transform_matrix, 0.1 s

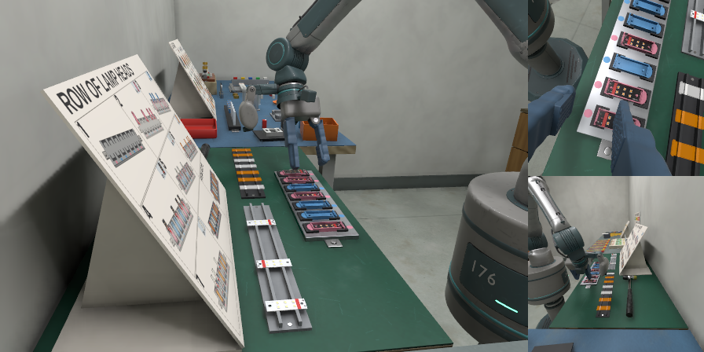R 382 -349 37, 10 49 -87, 97 -25 -3, 49. Base. Camera 783 358 310, -38 -85 -35, -91 40 2
matrix: 0.228 0.968 0.100 0.382 0.835 -0.248 0.491 -0.349 0.501 -0.028 -0.865 0.037; gripper: 0.049
base: 0.000 0.000 0.000

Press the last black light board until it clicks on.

matrix: 0.235 0.966 0.105 0.385 0.862 -0.257 0.436 -0.351 0.448 -0.012 -0.894 0.039
